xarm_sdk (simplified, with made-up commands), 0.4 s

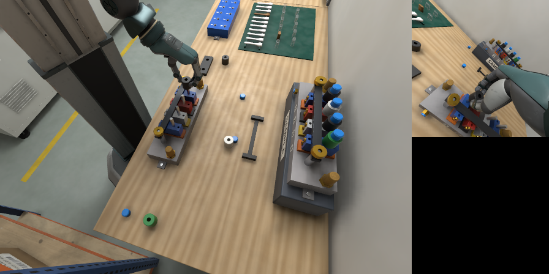R 333 148 124, 0 -1 -100, 89 45 0, 20, tips 15 28 124, 21 63 125, 4 63 126. Base. Camera 679 -115 524, -37 34 -86, 73 68 -5
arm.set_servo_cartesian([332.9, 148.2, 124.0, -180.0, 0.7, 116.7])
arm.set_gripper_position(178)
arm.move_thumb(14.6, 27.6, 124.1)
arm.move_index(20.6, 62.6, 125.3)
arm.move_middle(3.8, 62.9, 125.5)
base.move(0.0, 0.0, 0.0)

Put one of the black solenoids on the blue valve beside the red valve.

arm.set_servo_cartesian([332.9, 148.5, 115.1, -179.9, 0.5, 116.8])
arm.set_gripper_position(47)
arm.move_thumb(14.5, 40.6, 120.5)
arm.move_index(20.2, 55.8, 123.3)
arm.move_middle(4.3, 56.0, 122.7)
base.move(-0.2, 0.0, 0.0)
